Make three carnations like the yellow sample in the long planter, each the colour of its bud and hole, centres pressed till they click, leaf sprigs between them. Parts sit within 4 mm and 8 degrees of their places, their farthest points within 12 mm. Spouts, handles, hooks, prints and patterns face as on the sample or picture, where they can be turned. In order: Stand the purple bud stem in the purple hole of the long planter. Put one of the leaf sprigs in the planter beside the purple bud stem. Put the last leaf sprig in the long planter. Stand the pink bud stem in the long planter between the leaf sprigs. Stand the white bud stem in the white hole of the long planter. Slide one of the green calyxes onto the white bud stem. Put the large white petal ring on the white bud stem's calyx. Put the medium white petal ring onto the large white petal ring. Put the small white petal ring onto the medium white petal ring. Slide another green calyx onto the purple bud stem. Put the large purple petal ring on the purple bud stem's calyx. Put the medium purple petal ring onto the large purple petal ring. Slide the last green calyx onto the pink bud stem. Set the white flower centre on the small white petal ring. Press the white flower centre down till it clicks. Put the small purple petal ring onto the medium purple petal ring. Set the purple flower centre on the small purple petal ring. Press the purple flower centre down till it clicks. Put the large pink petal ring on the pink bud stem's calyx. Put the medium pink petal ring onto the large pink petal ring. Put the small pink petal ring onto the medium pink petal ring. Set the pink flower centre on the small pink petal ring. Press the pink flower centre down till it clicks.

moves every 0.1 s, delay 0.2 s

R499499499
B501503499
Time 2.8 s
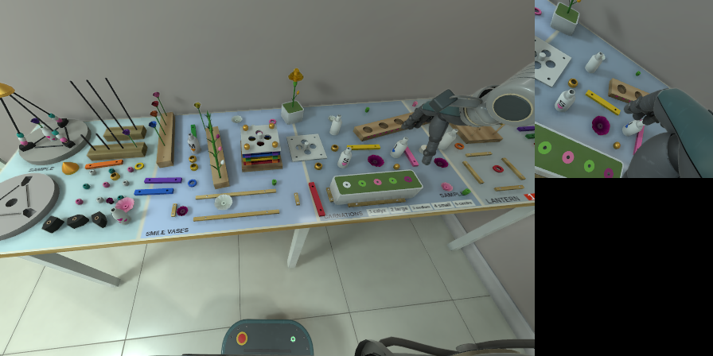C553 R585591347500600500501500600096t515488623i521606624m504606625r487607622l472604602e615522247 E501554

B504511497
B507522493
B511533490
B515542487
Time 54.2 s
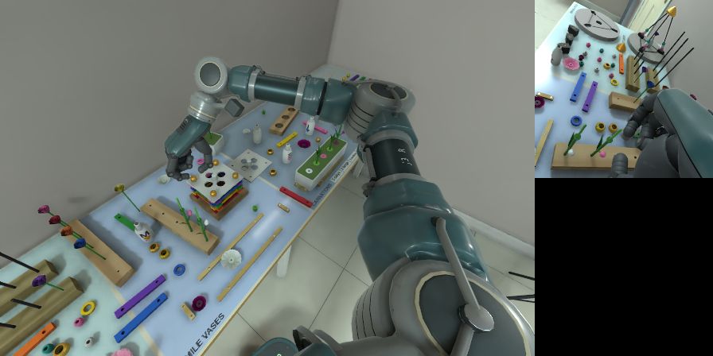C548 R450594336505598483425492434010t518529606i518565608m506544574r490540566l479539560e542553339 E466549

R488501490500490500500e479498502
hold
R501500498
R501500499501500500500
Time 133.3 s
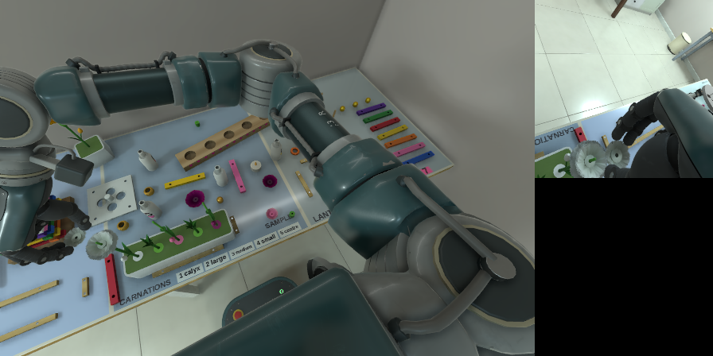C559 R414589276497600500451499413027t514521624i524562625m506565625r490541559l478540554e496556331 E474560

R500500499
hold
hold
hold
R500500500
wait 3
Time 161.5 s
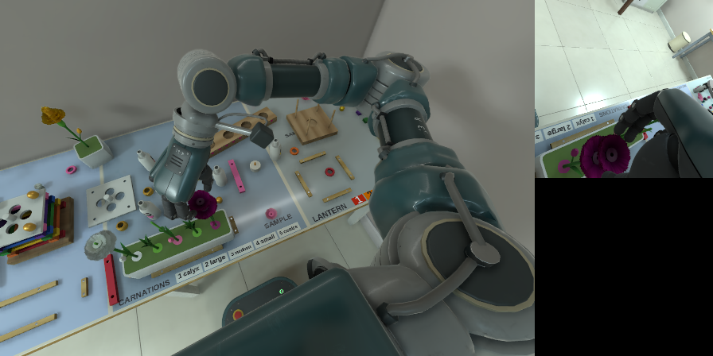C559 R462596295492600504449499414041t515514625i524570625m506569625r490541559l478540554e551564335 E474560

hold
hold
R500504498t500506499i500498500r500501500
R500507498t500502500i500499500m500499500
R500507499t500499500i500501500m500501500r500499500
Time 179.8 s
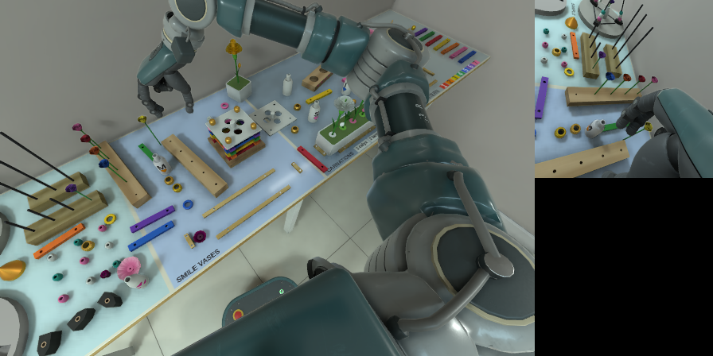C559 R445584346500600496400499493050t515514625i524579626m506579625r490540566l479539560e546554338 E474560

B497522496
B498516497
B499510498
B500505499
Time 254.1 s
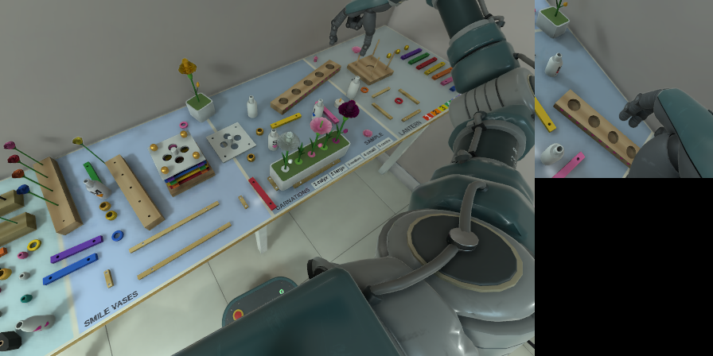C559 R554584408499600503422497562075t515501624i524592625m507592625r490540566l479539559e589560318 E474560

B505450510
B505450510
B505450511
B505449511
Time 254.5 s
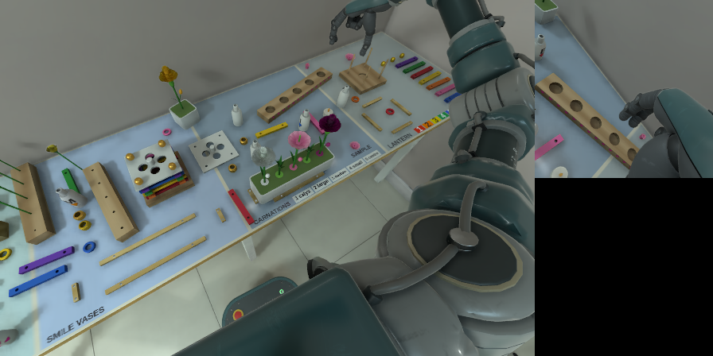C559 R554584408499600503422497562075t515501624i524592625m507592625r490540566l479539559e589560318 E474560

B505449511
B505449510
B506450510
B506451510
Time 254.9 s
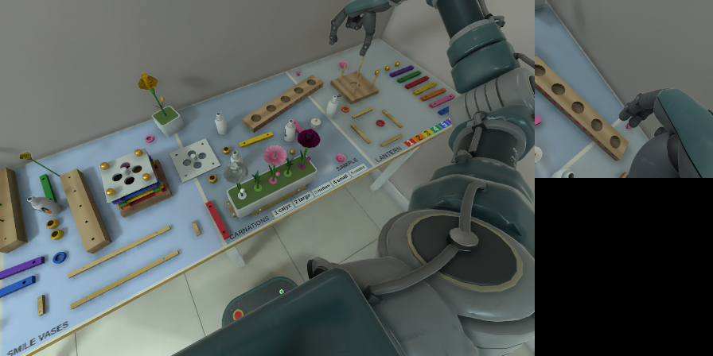C559 R554584408499600503422497562075t515501624i524592625m507592625r490540566l479539559e589560318 E474560

B505451510
B504452510
B505453509
B505454509
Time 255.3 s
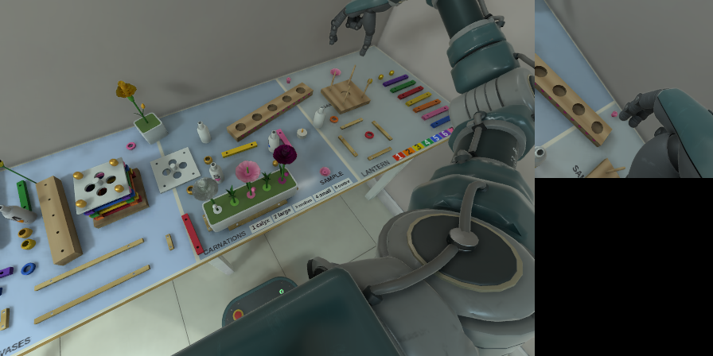C559 R554584408499600503422497562075t515501624i524592625m507592625r490540566l479539559e589560318 E474560

B505454509
B504456510
B504457509
B504459508
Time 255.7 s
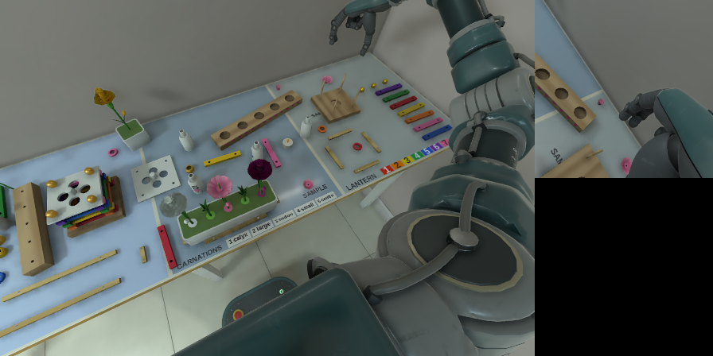C559 R554584408499600502422497562075t515501624i524592625m507592625r490540566l479539559e586560316 E474560

B504460508
B504462508
B504463508
B503465507
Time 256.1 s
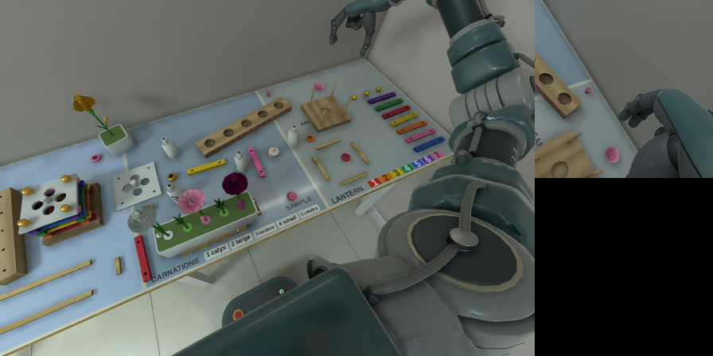C559 R554584408499600503422497562075t515501624i524592625m507592625r490540566l479539559e586560317 E474560

B503467507
B503469506
B503471506
B503474505
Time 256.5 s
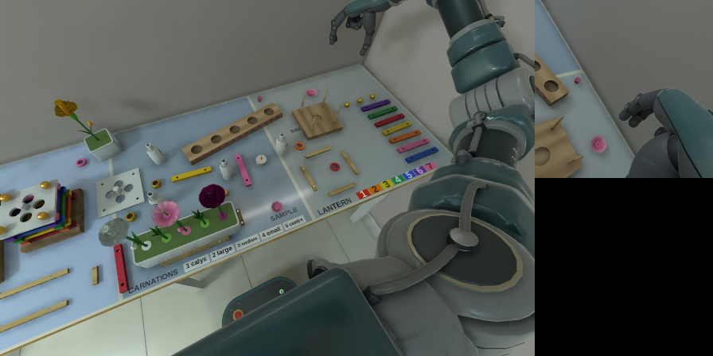C559 R554584408499600503422497562075t515501624i524592625m507592625r490540566l479539559e588560318 E474560

B503476505
B502478505
B502480505
B502482504
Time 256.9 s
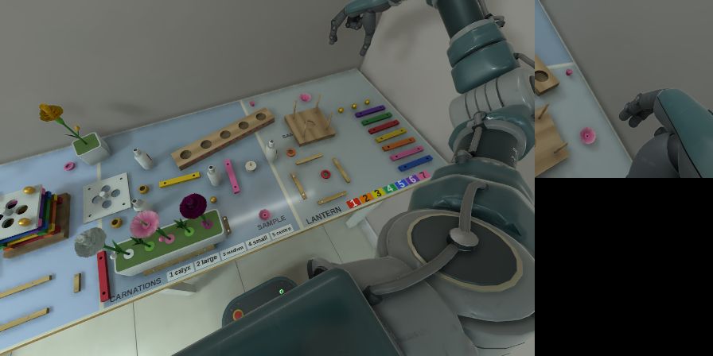C559 R554584408499600503422497562075t515501624i524592625m507592625r490540566l479539559e587560317 E474560

B501484503
B501487502
B501490502
B501492501
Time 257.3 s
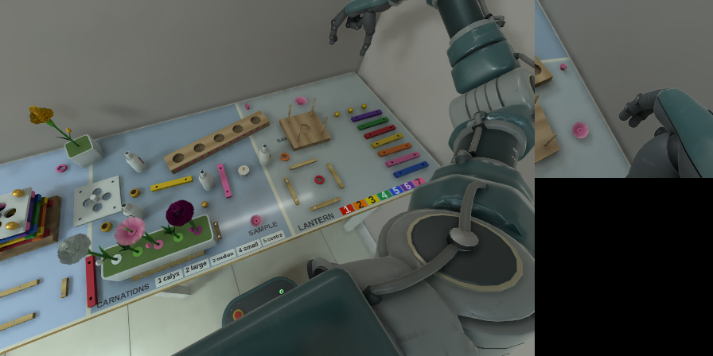C559 R554584408499600503422497562075t515501624i524592625m507592625r490540566l479539559e586560316 E474560

B500494501
hold
R500499498
hold
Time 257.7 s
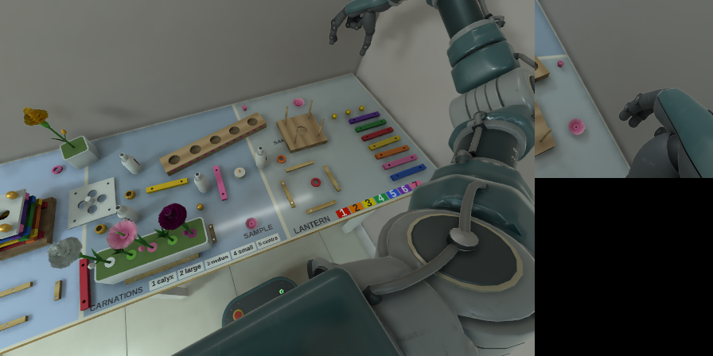C559 R554584407499600503422497562075t515501624i524592625m507592625r490540566l479539559e587560316 E474560

hold
hold
R486510505
R472521511
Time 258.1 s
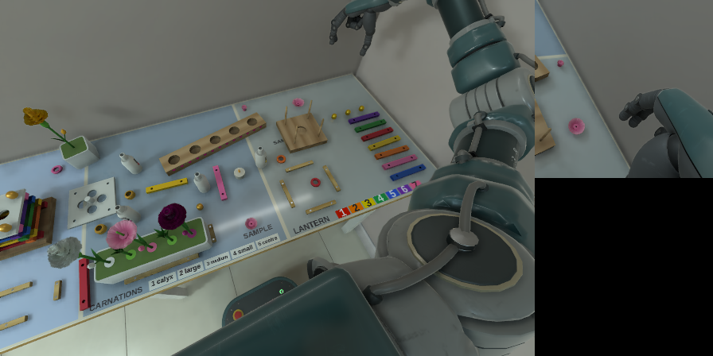C559 R554584408499600503422497562075t515501624i524592625m507592625r490540566l479539559e587560317 E474560

R468531513
R472535511500502500500
R475537509500504499500
R476537509500506499500
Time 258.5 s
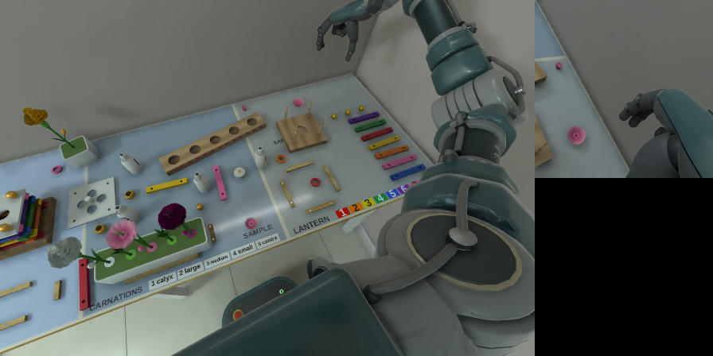C559 R544595413499600502422498563075t515501624i524592625m507592625r490540566l479539559e580565321 E474560

R474537510499506500500
R473537511499506500500
R475538510500507499500
R480536507500506499500
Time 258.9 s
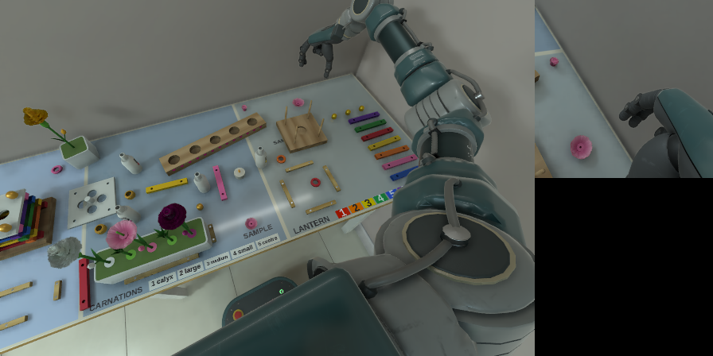C559 R533611418499600500427499569075t515501624i524592625m507592625r490540566l479539559e571572325 E474560

R489522503500504500500
R497509500
hold
R500499498
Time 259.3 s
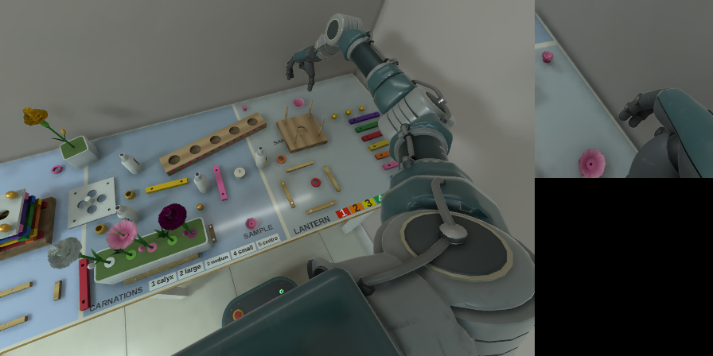C559 R526625421500600500433500574075t515501624i524592625m507592625r490540566l479539559e566576326 E474560

hold
hold
R502512501t500505500i500495500m500495500
R504526504
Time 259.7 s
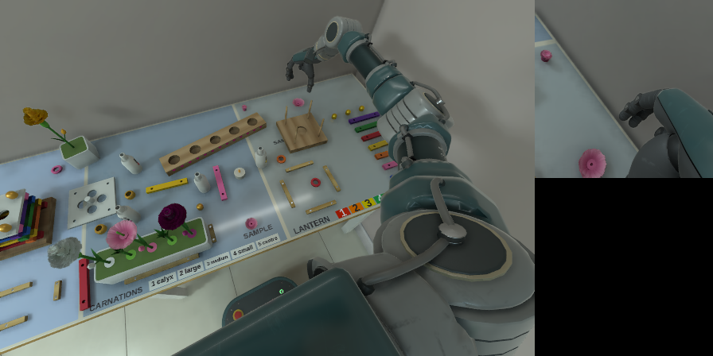C559 R526625421500600500433500574075t515501624i524592625m507592625r490540566l479539559e566576326 E474560

R503535503m500495500
R500535500t500504500i500495500m500495500
R499529497t500504500i500495500m500495500
R499521497t500504500i500495500m500495500
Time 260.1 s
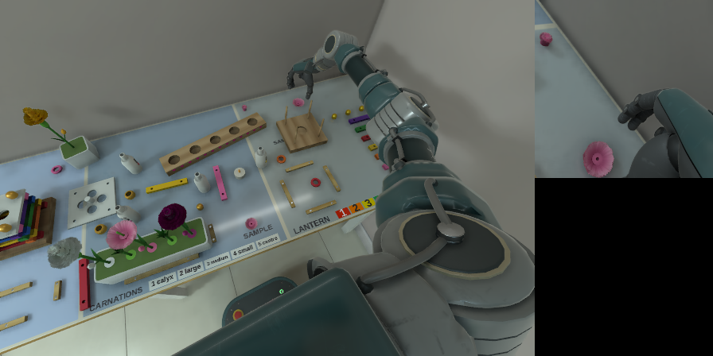C559 R528638423499600500433500574065t515506624i524586625m507586626r490540566l479539559e560580327 E474560

R500513498t499504500i500495500m500495500
R500507498t499504500i500495500m500495500
Rt500504500i500495500m500495500
Rt500504500i500495500m500495500
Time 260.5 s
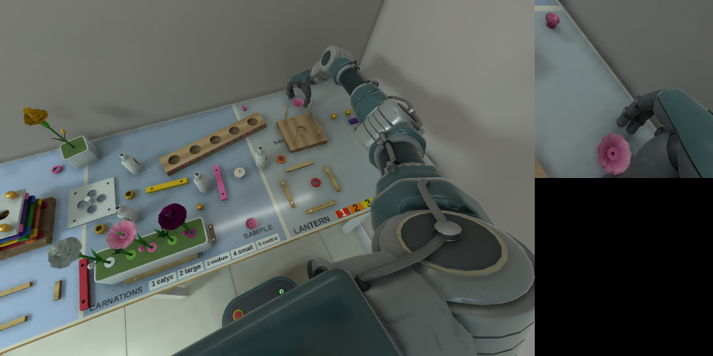C559 R528646423500600500433500574052t515512624i524579625m506579626r490540566l479539559e557583327 E474560

Rt500504500i500495500m500494500
Rt500504500i500495500m500494500
Rt500504500i500495500m500494500
Rt500499500i500495500m500500499
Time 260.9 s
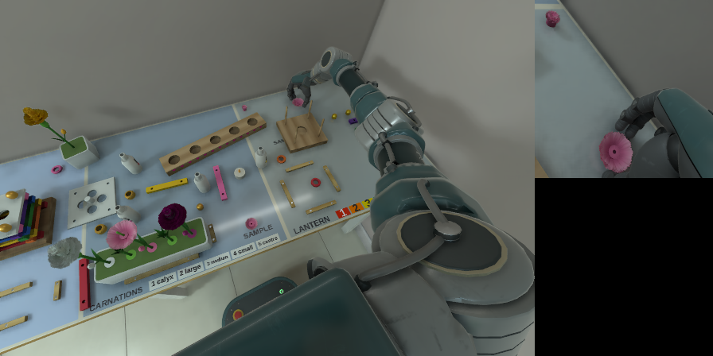C559 R528646423500600500433500574043t515515625i524574625m506573626r490540566l479539559e557583327 E474560

R499497498t500501500i500499500m500498500
R499488498t500507499i500498499m500497499r500500499l500500499e503493502
R499476497500499500500t501509499m500496499r500500497l500500497
R498461494500493500500m500496499
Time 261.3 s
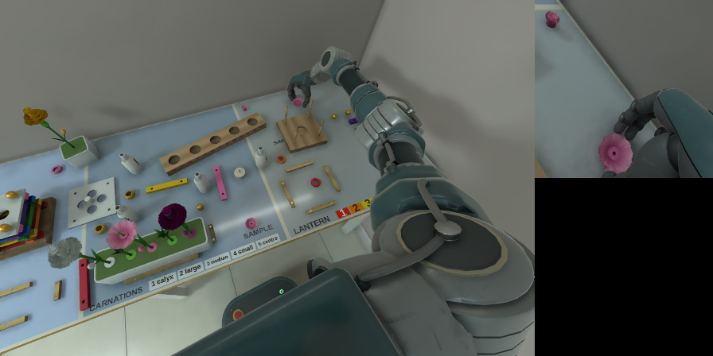C559 R528643423500600500433500574042t515515624i524571625m506572626r490540566l479540559e558582327 E474560

R494451489500487500500t500506500r500500497
R487449481500485500500r500500497l500501498
R481453474500485500500
R477461467500485500500t500507499i499497500r500501498
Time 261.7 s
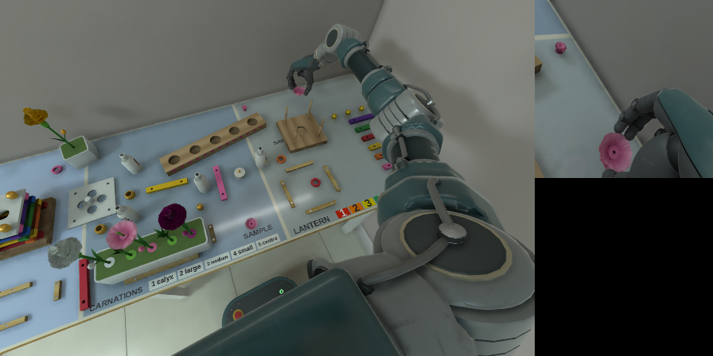C559 R525625419500600500422500563041t515516625i524572625m507572626r490540562l478540556e565576326 E474560

R473468462500485500500r500501498l501500499e516494494
R470475458500485501500t501507499e514495495
R469479457500485501500r500501498
R468483456499485500500
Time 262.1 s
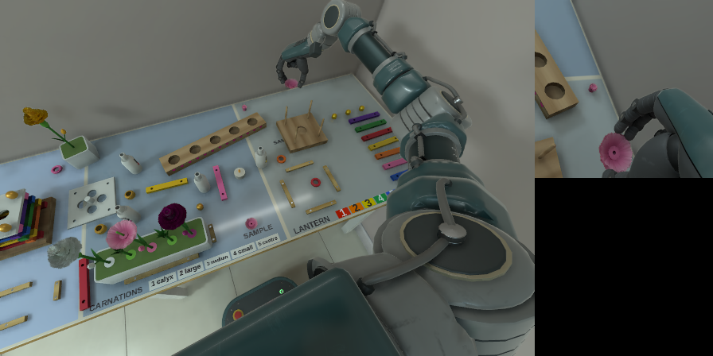C559 R513610404500600501410499544041t515516625i524571625m507572626r490541560l479540554e573573323 E474560

R467485455499485500500
R467486455499485501500
R467487455500485501500
R467488455500485501500
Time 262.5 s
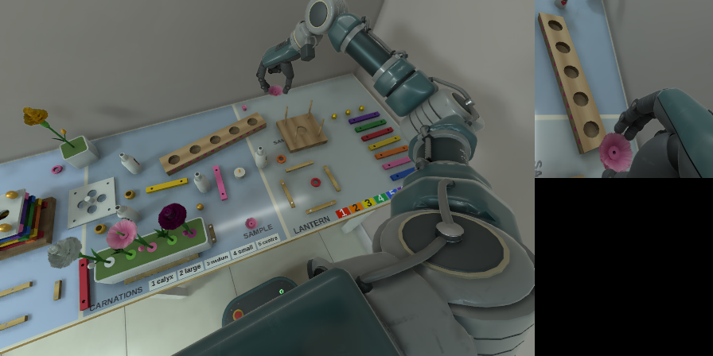C559 R499604385500600501403499522041t515516625i524571625m507572626r490542559l479540554e575573322 E474560

R467489454499485500500i500498500
R467490454499485500500t500505500e489501506
R466490455500485500500r500500501e487501507
R467490455500484501500e483503508
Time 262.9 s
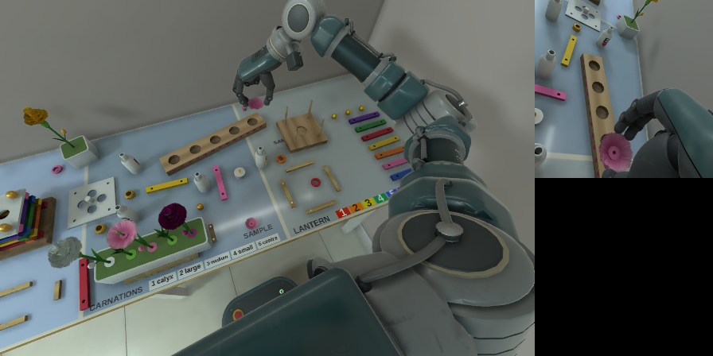C559 R483599364499600501400499497041t515515625i524572626m507572626r490542559l479540554e572574324 E474560

R467490454500484501500t500506499e481504508
R467491454500485500500
R467491454500485500500
R467491455499485500500
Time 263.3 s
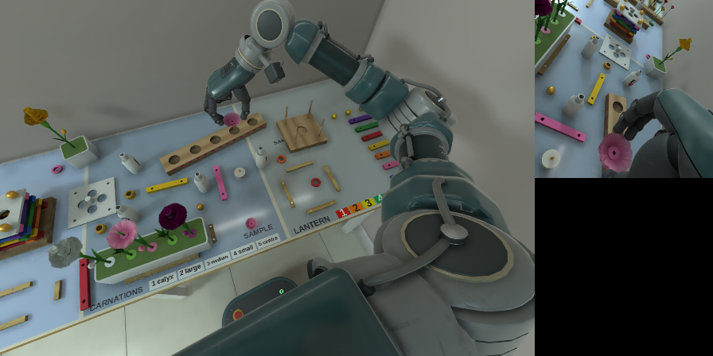C559 R470595347499600501403499476041t515515625i524571626m507572626r490541560l479540554e564576327 E474560

R467492455499485500500
R467492454500485501500
R467492454500485500500
R467492454500485500500
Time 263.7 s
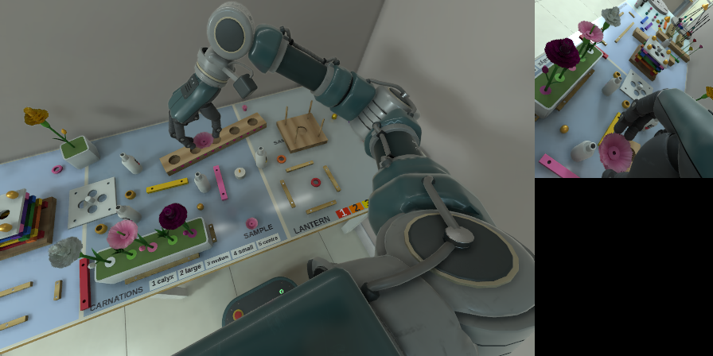C559 R456592328498600500411498455041t515515624i524571626m507572626r490541560l479540554e549577332 E474560

R467492454500485500500
R467492454500485500500
R467492455500485501500
R467493455500485501500
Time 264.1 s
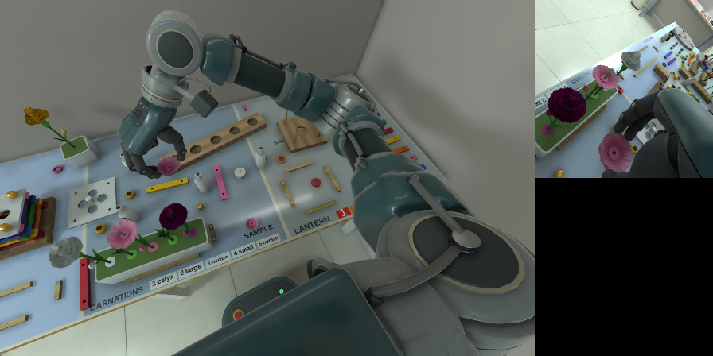C559 R440588306498600500425498434041t515515624i524571626m507572626r490541560l479540554e530577334 E474560

R467493454499486500500
R467493454499486500500e451491491
R470495457500486500500
R481498473500491501500
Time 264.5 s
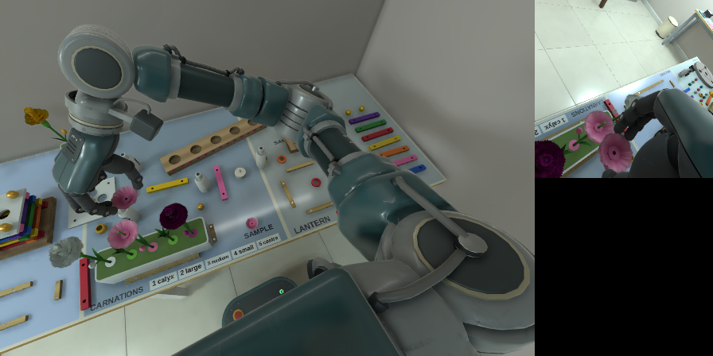C559 R426585287498600498442498419041t515515624i524571626m507572626r490541560l479540554e508574331 E474560

R494502490500497501500t500507499
Rt500506500
hold
hold
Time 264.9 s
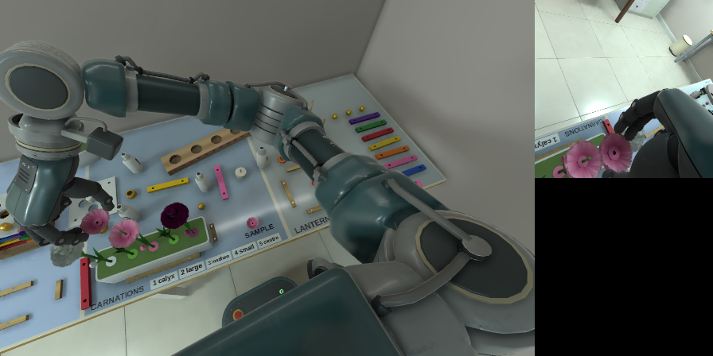C559 R422585282498600498446498416041t515516624i524571626m507572626r490541560l479540554e501574329 E474560

Rl500500501
hold
hold
hold
R500501500
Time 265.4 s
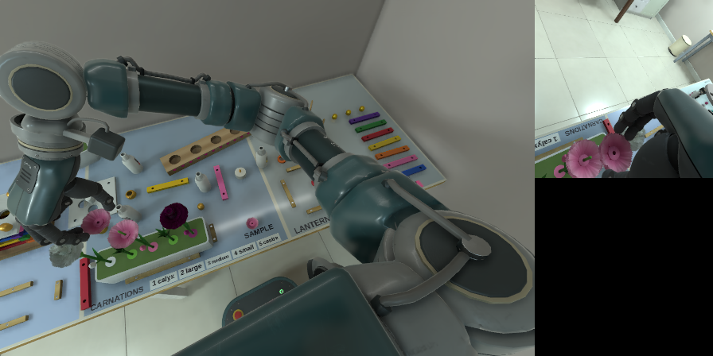C559 R423585283498600498446497416041t515515625i524571626m507572626r490542560l479540555e501574329 E474560

hold
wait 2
R504511496501500499500
R508521494
R506520495501500499500
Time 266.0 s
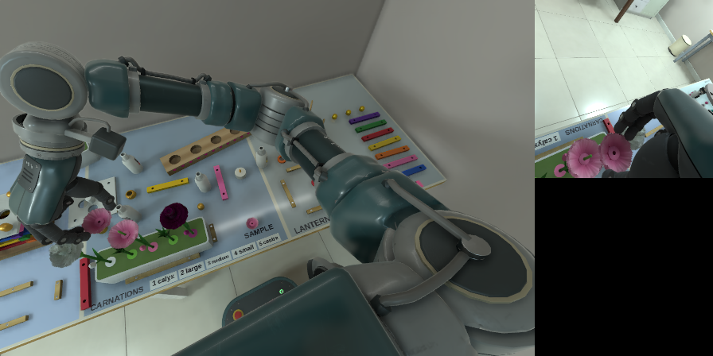C559 R423587283498600499446498416041t515515625i524571626m507572626r490542560l479540555e502575329 E474560

R502514497
R500511498
R499510499
R499506499
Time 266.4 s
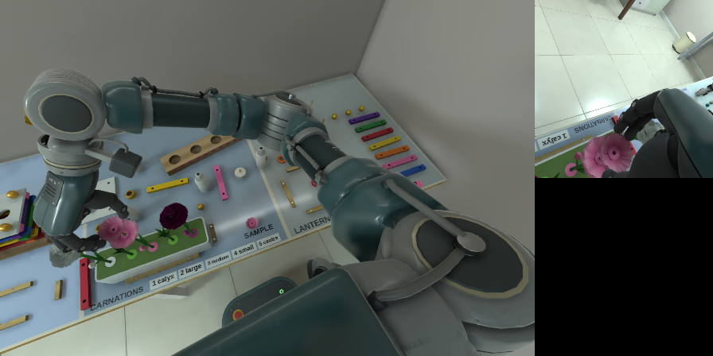C559 R425595281499600500446499416041t515515625i524571626m507572626r490542560l479540555e505579329 E474560

R500502499
hold
hold
R499504499t500504499m500497499
R499508499t500501500i500499500m500499500
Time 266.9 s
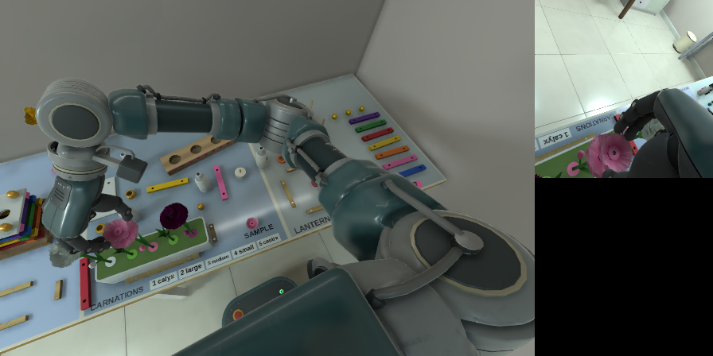C559 R425596282499600500446499416041t515515625i524571626m507572626r490542560l479540555e505580328 E474560

R500508499t500499500i500501500m500501500
R500505499t500499500i500502500m500502500
Rt500499500i500503500m500502500
Rt500498500i500503500m500503500
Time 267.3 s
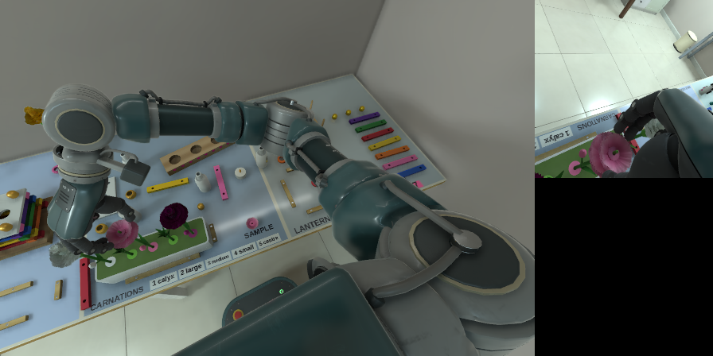C559 R425599282499600500446499416044t515514625i524572626m507573626r490542560l479540555e506581328 E474560

R500498498t500495500i500507500m500507500r500500501l500500501
R500495498t500491500i500512500m500512500r500499503l500500502
R499489498t500493500r500498503
R502484499t500498500r500498503l500500502
